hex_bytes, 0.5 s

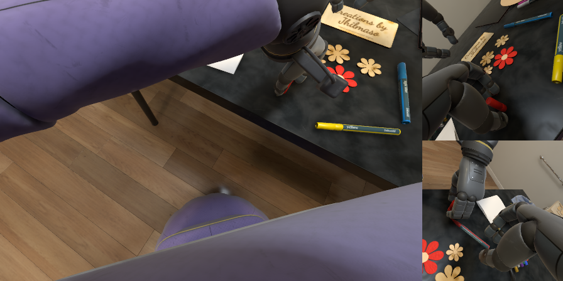R 222 191 316, -1 100 1, -100 -1 5, 21, tips 17 22 106, 26 59 106, 7 59 106. L 142 272 221, 1 100 0, -72 1 -69, 32, tips 17 -16 106, 26 -64 106, 7 -64 106. Camera 302, 0 93 36, 100 0 0

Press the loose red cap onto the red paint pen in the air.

800800800800800800BE38008008008008008008008008007FF8107FD7F47F7800BB78047B58098008367FF8008367FF
